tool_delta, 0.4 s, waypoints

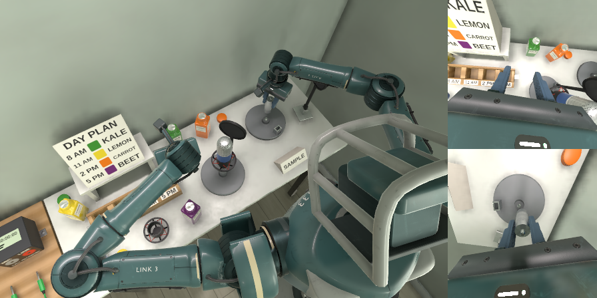R 191 910 633, -1 100 0, -82 0 57, 27. L -132 783 373, -27 83 48, 91 5 42, 48. Base. Camera 1040, 2 90 43, 100 -2 0

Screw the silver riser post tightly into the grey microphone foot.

R502500503500500500492 L500500500 B500500500
